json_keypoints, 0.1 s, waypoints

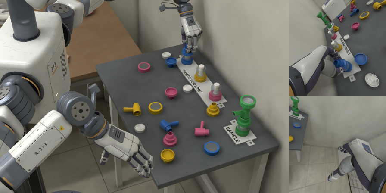R 400 -330 319, 0 0 -100, 100 0 0, 96, tips 15 -12 123, 21 106 124, 4 106 125, -13 107 122, -28 104 102. L 512 547 84, 0 0 -100, -51 86 0, 26, tips 19 -26 124, 25 -66 125, 6 -68 125, -10 -43 56, -22 -42 51. Base. Camera 561 -1046 1186, -11 74 -66, 99 14 -1
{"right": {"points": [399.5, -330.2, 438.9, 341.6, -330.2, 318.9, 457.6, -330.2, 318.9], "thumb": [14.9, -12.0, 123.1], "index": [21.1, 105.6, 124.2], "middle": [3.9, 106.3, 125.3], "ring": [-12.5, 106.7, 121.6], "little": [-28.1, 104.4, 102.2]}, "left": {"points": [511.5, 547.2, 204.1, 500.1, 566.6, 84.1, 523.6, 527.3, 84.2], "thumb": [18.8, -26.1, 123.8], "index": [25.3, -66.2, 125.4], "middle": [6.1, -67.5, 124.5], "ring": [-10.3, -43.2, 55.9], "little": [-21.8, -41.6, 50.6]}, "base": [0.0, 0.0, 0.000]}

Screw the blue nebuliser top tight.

{"right": {"points": [400.4, -329.5, 439.4, 342.4, -329.5, 319.5, 458.4, -329.5, 319.4]}, "left": {"points": [511.6, 547.1, 202.1, 501.0, 559.3, 82.1, 522.7, 534.6, 82.2], "thumb": [17.5, -28.0, 123.4], "index": [24.8, -65.7, 124.9], "middle": [6.1, -66.6, 124.1], "ring": [-10.4, -43.5, 55.8], "little": [-21.1, -40.8, 51.4]}, "base": [-0.1, -0.1, 0.000]}
